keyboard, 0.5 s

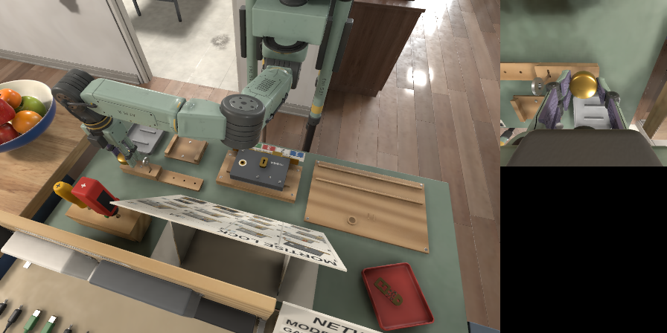R -382 617 438, 1 100 -1, -96 1 28, 43. Base. Camera 687, -2 84 54, 100 2 0

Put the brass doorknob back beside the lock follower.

> d8 r45 w2 x6
